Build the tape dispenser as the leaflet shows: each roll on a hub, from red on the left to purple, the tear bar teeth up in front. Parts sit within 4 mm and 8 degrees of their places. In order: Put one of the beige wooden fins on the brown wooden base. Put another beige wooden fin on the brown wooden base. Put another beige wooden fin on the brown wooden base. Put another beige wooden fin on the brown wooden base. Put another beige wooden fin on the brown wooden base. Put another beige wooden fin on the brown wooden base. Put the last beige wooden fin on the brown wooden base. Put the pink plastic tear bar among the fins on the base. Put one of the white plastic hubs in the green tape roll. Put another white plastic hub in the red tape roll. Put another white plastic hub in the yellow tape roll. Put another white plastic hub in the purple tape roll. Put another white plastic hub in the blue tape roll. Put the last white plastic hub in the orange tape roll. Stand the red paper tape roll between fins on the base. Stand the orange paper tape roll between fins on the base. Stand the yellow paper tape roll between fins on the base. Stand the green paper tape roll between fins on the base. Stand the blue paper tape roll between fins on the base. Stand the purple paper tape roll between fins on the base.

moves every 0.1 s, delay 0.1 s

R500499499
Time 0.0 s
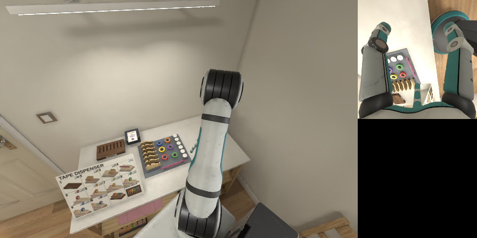C543 R542698391500600500426500433158t500410647i585472647m553573647r447573647l415472647e527551336

Ri502499499l498499499
Ri510497495l490497495
Ri519494489l481494489
Ri518494489l482494489
Ri516495489l484495489
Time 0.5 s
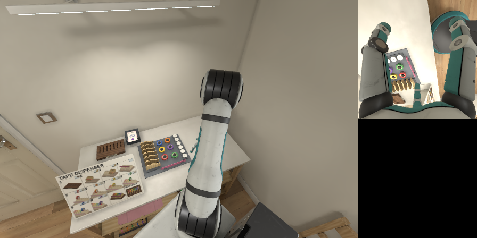C543 R542698391500600500426500433158t500410647i598468640m553573647r447573647l402468640e527551336

Ri512496491l488496491
hold
hold
R498499499500501500500
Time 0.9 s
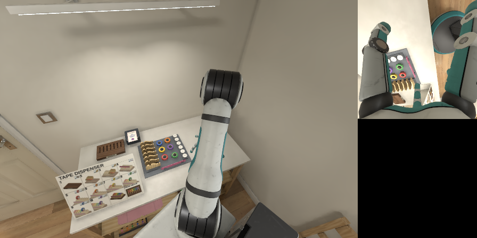C543 R542698391500600500426500433158t500410647i612463630m553573647r447573647l388463630e527551336

R492494498499507500500t500504500m498497500r502497500
R483488497498513500500t500507500m496494500r504494500
R473482496496521500500t500510500m494492500r506492500
R466479496495527500500t500510500m494492500r506492500
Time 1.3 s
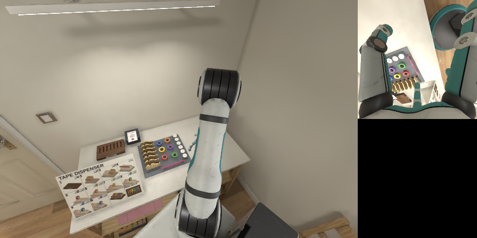C543 R536694390500600498417498444153t500415647i613463629m550568647r450568647l387463629e524549335

R463476496495529500500t500509500m494492500r506492500
R462476495494530501500t500507500m494492500r506492500
R462476495494530501500t500505500m494491500r506491500
R463476495494530501500t500505500m494491500r506491500
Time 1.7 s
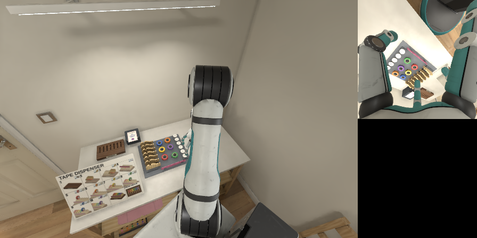C543 R520684389497599490401496486128t500427647i613463629m542558647r458558647l387463629e517545330

R463475495494530501500t500506500m494491500r507491500
R463476495494530501500t500507500m493491500r507491500
R463476496494530501500t500508500m493491500r507491500
R463476495494530501500t500508500m493491500r507491500
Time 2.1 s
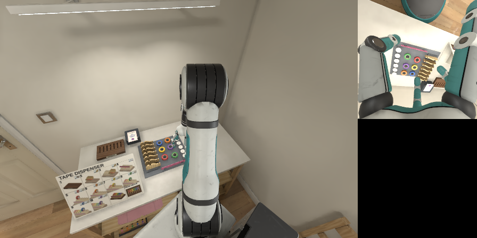C543 R504674387491598485405496531106t500434647i613463629m535547647r466547647l387463629e512542324

R464476495495529501500t500508500m493491500r507491500
R467478496495527501500t500508500m493491500r507491500
R475483497496521502500t500509500m493490500r507490500
R484488498497514501500t500510500m493490500r507490500
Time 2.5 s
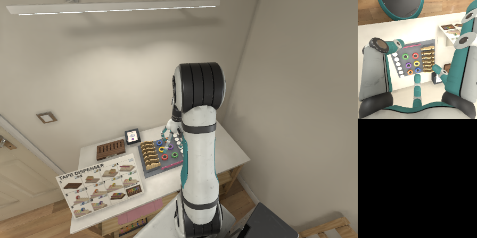C543 R489664385484597483426500567081t500445647i613463629m527537647r474537647l387463629e508539319

R493494498499507501500t500510500m493490500r507490500
R498498499500503501500t500511500m493490500r507490500
Rt500511499m493490499r507490499
Rt500511499m493490499r507490499
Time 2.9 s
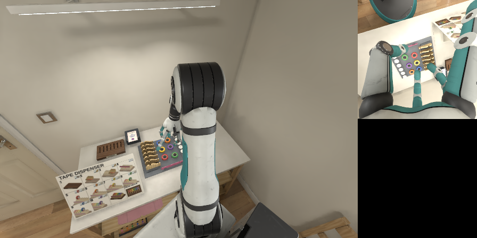C543 R485662385481597483433500574054t500458647i613463629m518525647r482525647l387463629e508538317

Rt500511500m493491500r507491500
Rt500511500m497496500r503496500
Rt500511500m497496500r503496500
Rt500511500m497497500r502497500
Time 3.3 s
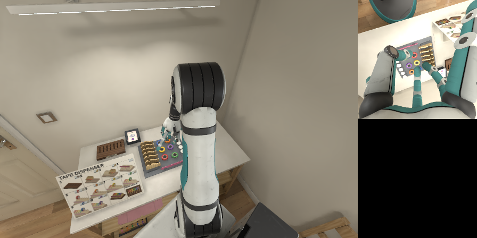C543 R485662385481597483433500574030t500472647i613463629m512516647r488516647l387463629e508538317

Rt500511500m498497500r502497500
Rt500505497i499500501m495494497r505494497l501500501
R501499499t500501500i500501500m499499500r501499500l500501500
R501498498t500502501i500501500l500501500
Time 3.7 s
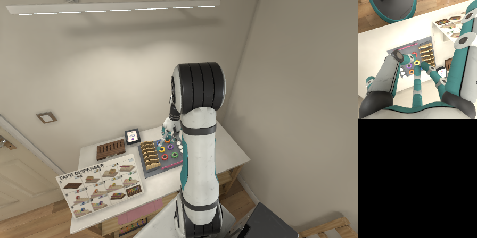C543 R485662385481597483433500574015t500482645i613463629m508512646r492512646l387463629e508538317

Rt500506498i499500501m497496498r502496498l501500501
Rt500500501i502499498m501501500r499501500l498499498
Rt500501499m500499499r500499499
Rt500498501m502503501r498503501
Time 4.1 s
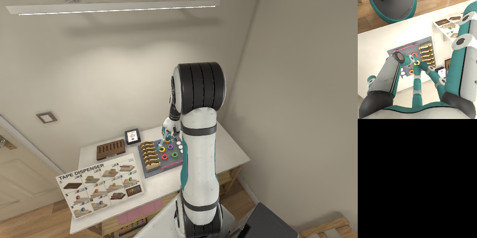C543 R485662385481597483433500574012t500485646i611464631m508511646r492511646l389464631e508538316

Rt500500501 B501503496
B505513486
B511526472
B517538459
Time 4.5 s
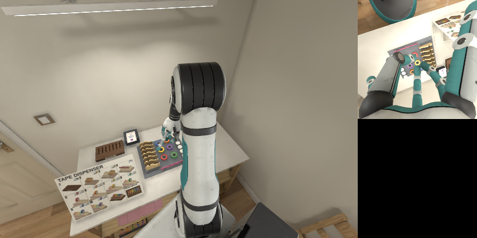C543 R485662384480597483433500574016t500484647i612464630m509513646r490513646l388464630e507538316

B522547449
B525553442
B525554439
B524552441
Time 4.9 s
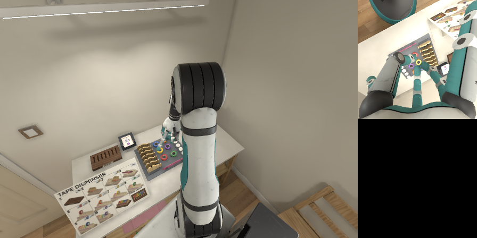C542 R485662385481597483433500574016t500484647i612464630m509513646r490513646l388464630e510538317

B522546448
B517538458
B511526470
B505513485
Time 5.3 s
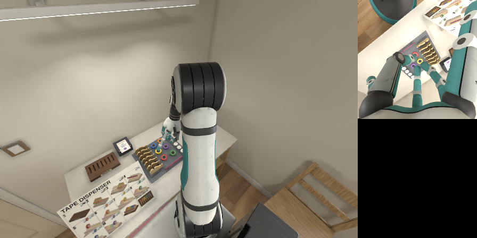C542 R486662385481597483433500574016t500484647i612464630m509513646r490513646l388464630e510538317

hold
hold
hold
hold
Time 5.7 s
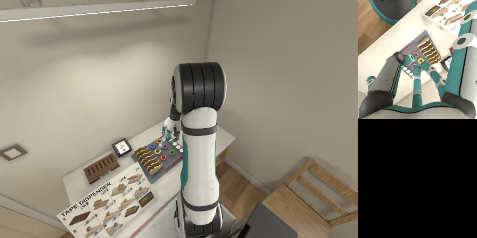C543 R486662385481597483433500574016t500484647i612464630m509513646r490513646l388464630e507538316

hold
hold
hold
hold
R501500499
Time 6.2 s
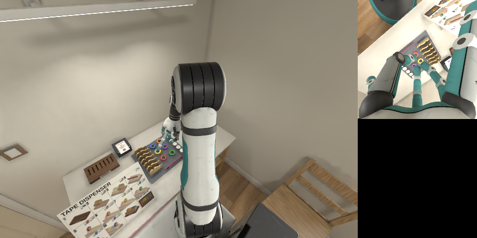C543 R485662385481597483433500574016t500484647i612464630m509513646r490513646l388464630e508538316

R501503499e500503500
R501507499e500508500
R500512499e500514499
R500517499e500519499
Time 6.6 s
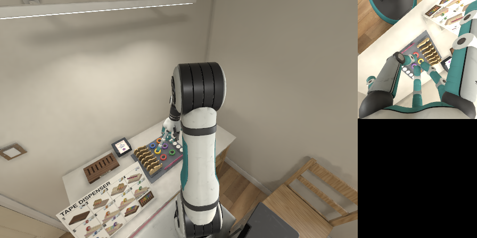C543 R485662385481597483433500574016t500484647i612464630m509513646r490513646l388464630e508537317

R501522500e500522501
R501525500e500523503
R501526499e500522503
R501523499e500521501
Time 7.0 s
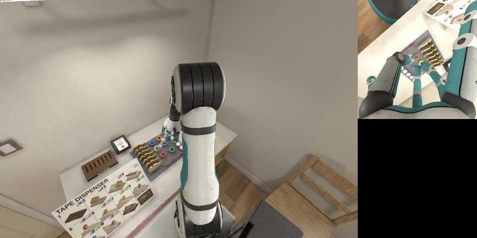C543 R485664385481597483433500574016t500484647i612464630m509513646r490513646l388464630e508537317

R501520499e500521500
R500520499e500521500
R500519499e500520499
R501519499e500520500
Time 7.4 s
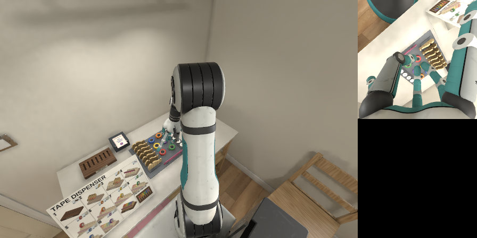C543 R485664385481597483433500574016t500484647i612464630m509513646r490513646l388464630e508537318

R501519499e500520500
R501520500e500520500
R500519500e500520500
R500519499e500520500
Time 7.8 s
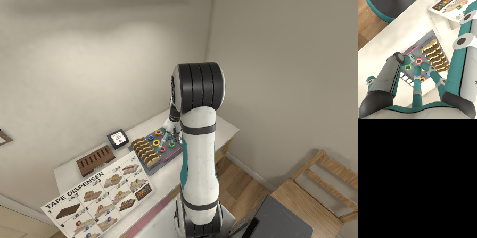C543 R485664385481597483433500574016t500484647i612464630m509513646r490513646l388464630e508537318

R501518499e500520499
R501518499e500520499
R501519499e500520499
R500520499e500521500
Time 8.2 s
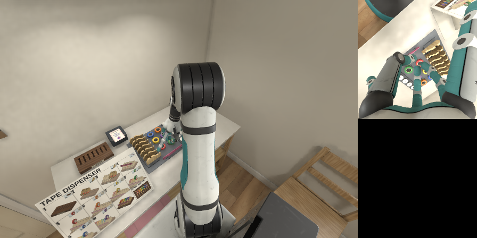C543 R485664385481597483433500574016t500484647i612464630m509513646r490513646l388464630e508537317

R500521500e500521501
R501519500e500520500
R501519499e500520499
R501518499e500520499
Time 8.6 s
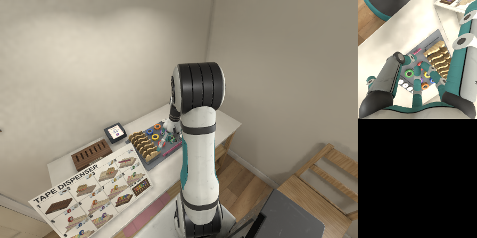C543 R485664385481597483433500574016t500484647i612464630m509513646r490513646l388464630e508537318

R500516499e500519498
R501510500e500516496
R501505499e500509498
hold
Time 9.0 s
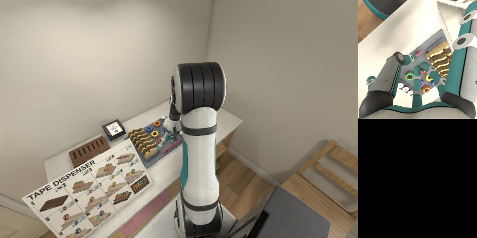C543 R486662385481597483433500574016t500484647i612464630m509513646r490513646l388464630e508537317

hold
hold
hold
R487507503
R472514506
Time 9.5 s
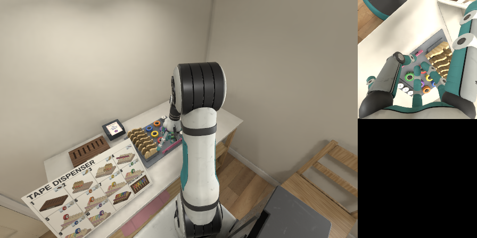C543 R485662385481597483433500574016t500484647i612464630m509513646r490513646l388464630e508538316

R458521510
R452525511500501500500
R462524507
R477520501
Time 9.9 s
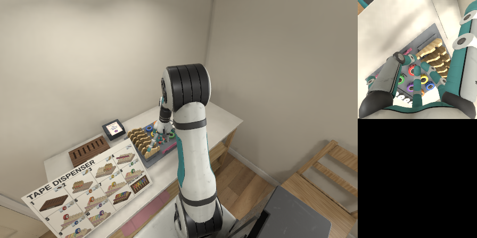C543 R469671389481597483433500574016t500484647i612464630m509513646r490513646l388464630e501543325

R491511499
R498503499
hold
hold
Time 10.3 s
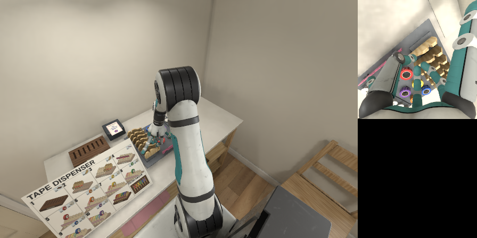C543 R463676389481597483433500575016t500484647i612464630m509513646r490513646l388464630e498546329

hold
R495505494
R489511490500500501500
R487514488
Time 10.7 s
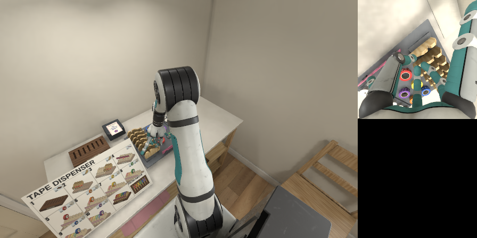C543 R461678388481597483433500575016t500484647i612464630m509513646r490513646l388464630e497546329

R489513490
R492512491
R495510493
R498506496
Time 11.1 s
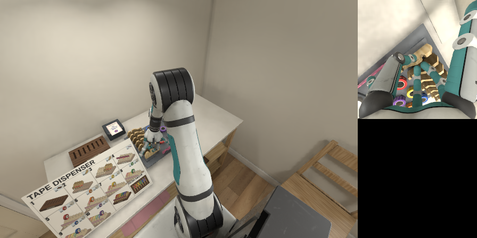C543 R457684384480596483433500575016t500484647i612464630m509513646r490513646l388464630e494548331

hold
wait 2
Rt500504499m498497500r502498500
Rt500506499m497496500r503496500
Rt500505500
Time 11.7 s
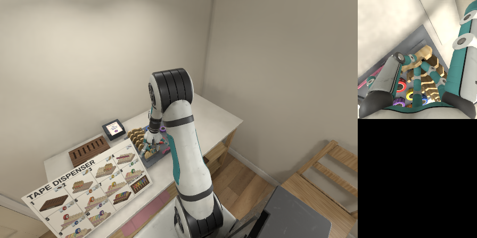C543 R456685383480596483433500575015t500485647i612464630m509513647r490513647l388464630e493548331

Rt500504500m497496500r503496500
Rt500504497i500500499m497496497r503496497l500500499
Rt500514490i498501502m492489491r508489491l502501502
Rt500522483i495501504m488483485r512483485l505501504
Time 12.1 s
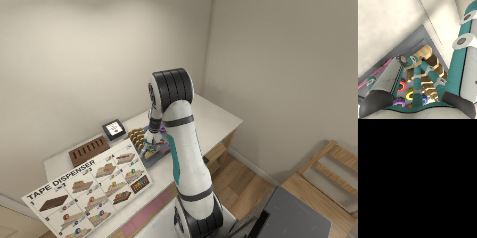C543 R456685383480596483433500575009t500488647i612464630m507510647r493510647l388464630e493548331

Rt500524482i494502505m487482485r513482485l506502505
R501494500i494502505m488482486r512483486l506502505
R503485502i496501503l504501503
R509477507i498501502l502501502
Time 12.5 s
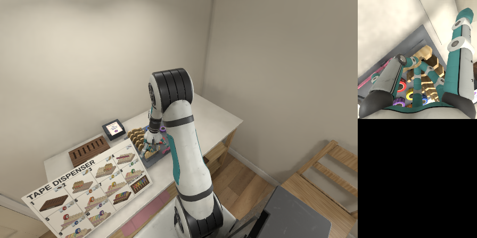C543 R456684383480596483433500575005t500490645i603466638m506509645r494509645l397467638e494548331

R517475514i498501501l502501501
R514471519
R502464523
R483469526500502500500
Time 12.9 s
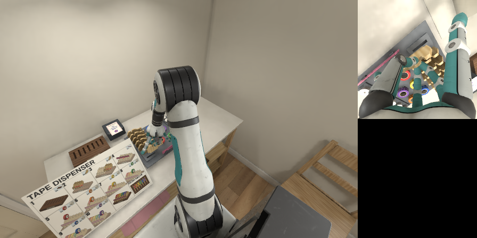C543 R461673389480596483434499575005t500490645i598468641m506509646r494509645l402468641e497545328

R463484529500505500500
R449497522500510500500
R442500505500517501500
R439499491500522502500
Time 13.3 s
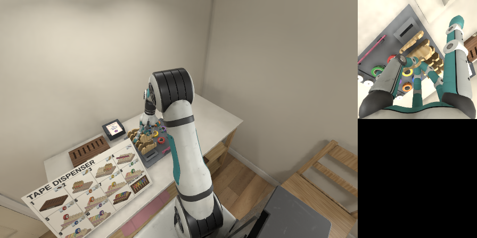C543 R447665400479596484440500580005t500490645i595469643m506509646r494509645l404469643e492549331

R438498485500524502500
R438499484500525502500
R439499485500525502500
R439499485500525502500
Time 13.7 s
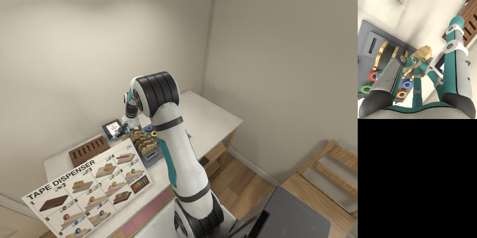C543 R420665396474596492470500595005t500490645i595469643m506509646r494509645l405469643e483550329

R439499485500525502500
R438499485500525502500i504498497m489481486r511482487l496498497
R439499485500525502500
R439499485500525502500
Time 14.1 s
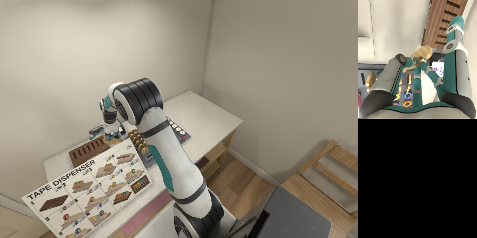C543 R393665391471596502507500600005t500490645i595469643m506509646r494509645l405469643e472554326

R439499485500524502500
R439499485500524502500
R439498485500525502500
R441498486501524502500
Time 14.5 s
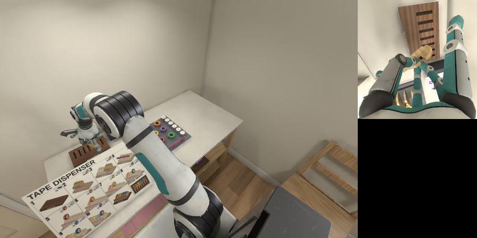C543 R366665385472595512543501590005t500490645i595469643m506509646r494509646l405469643e458562323

R444499487501522502500
R452500489500519502500
R465501492500515501500
R479501495500509501500
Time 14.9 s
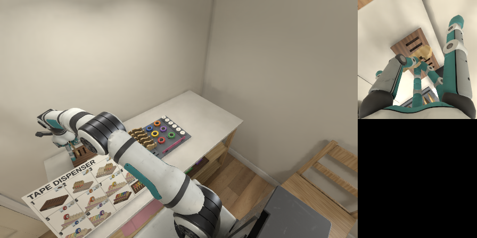C543 R342666380477595521570501572005t500490645i595469643m506509646r494509646l405469643e444579320

R492500498500504501500
hold
hold
hold
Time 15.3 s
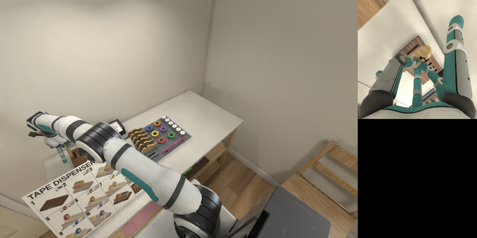C543 R336666379478595523576502565005t500490645i595469643m506509646r494509646l405469643e440586320

hold
hold
Rt500522484m490481486r510482486
R502498500
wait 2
R502508500502500500500
R503518500503500500500
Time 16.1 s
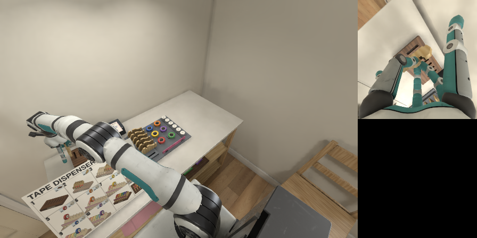C543 R336666379478595523576502565005t500490645i595469643m506509646r494509646l405469643e440586320

R503525499503500500500
R502526499503500500500
R502521500503500500500
R502514500
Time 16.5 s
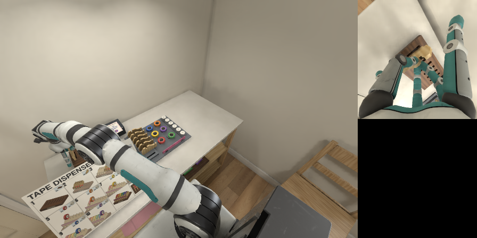C543 R337678379479594527576498565005t500490645i595469643m506509646r494509646l405469643e439588319

R502507500
R502505500
R502503499
R503501499
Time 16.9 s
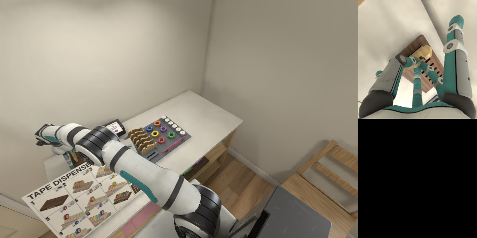C543 R337681379478593528576498565005t500490645i595469643m506509646r494509646l405469643e438590319

R502501500498500498500
R500501502496500496500
R499503503495500496500
R499503503496500497500
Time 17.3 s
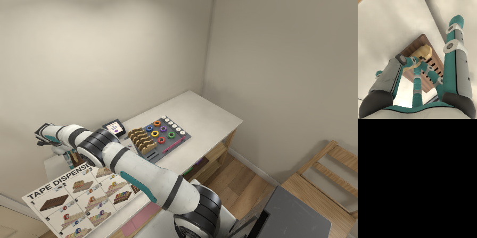C543 R336682379482595525576497565005t500490645i595469643m506509646r494509646l405469643e437594320

R500503502m490480485
R501502500
hold
hold
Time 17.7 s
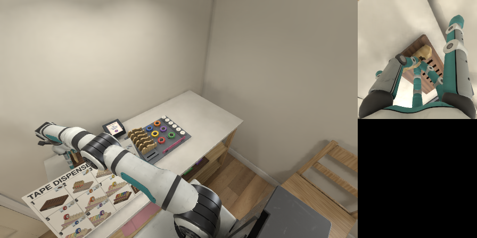C543 R336684379484596522576498566005t500490645i595469643m506509646r494509646l405469643e436600322

hold
Rt500512493i502499499m495489494r505490494l498499499
Rt500499500i501500500m500499500r500499500l499500500
Rm500501500r500501500
Rm500501499r500501499
Rt500500499m501501499r500501499
